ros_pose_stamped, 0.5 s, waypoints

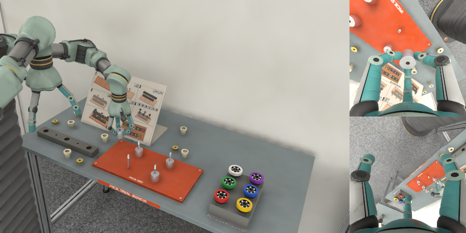R 383 15 445, 0 0 -100, 0 100 0, 142, tips 0 -82 147, 71 41 147, -71 41 147. L 464 355 184, 0 0 -100, -47 -88 0, 30, tips 0 23 146, 20 -11 145, -20 -12 146. Base. Camera 912 -731 971, -17 84 -52, 97 24 6
right_pose: {position: {x: 0.3829, y: 0.0146, z: 0.4454}, orientation: {x: -0.001, y: -1.000, z: 0.001, w: 0.002}}
right_gripper: {position: 0.1421}
right_thumb: {thumb_x: 0.0000, thumb_y: -0.0818, thumb_z: 0.1467}
right_index: {index_x: 0.0707, index_y: 0.0408, index_z: 0.1467}
right_middle: {middle_x: -0.0707, middle_y: 0.0408, middle_z: 0.1467}
left_pose: {position: {x: 0.4643, y: 0.3552, z: 0.1840}, orientation: {x: -0.971, y: 0.241, z: 0.002, w: 0.000}}
left_gripper: {position: 0.0300}
left_thumb: {thumb_x: 0.0000, thumb_y: 0.0230, thumb_z: 0.1457}
left_index: {index_x: 0.0198, index_y: -0.0109, index_z: 0.1454}
left_middle: {middle_x: -0.0204, middle_y: -0.0115, middle_z: 0.1458}
base: {forward: 0.0000, left: 0.0000, turn_left: 0.000}

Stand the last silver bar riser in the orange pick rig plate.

right_pose: {position: {x: 0.3831, y: 0.0143, z: 0.4454}, orientation: {x: -0.001, y: -1.000, z: 0.000, w: 0.002}}
left_pose: {position: {x: 0.5122, y: 0.3318, z: 0.1670}, orientation: {x: -0.966, y: 0.260, z: 0.001, w: 0.004}}
left_gripper: {position: 0.0151}
left_thumb: {thumb_x: 0.0000, thumb_y: 0.0148, thumb_z: 0.1424}
left_index: {index_x: 0.0090, index_y: -0.0051, index_z: 0.1406}
left_middle: {middle_x: -0.0093, middle_y: -0.0032, middle_z: 0.1408}
base: {forward: -0.0002, left: -0.0001, turn_left: 0.000}
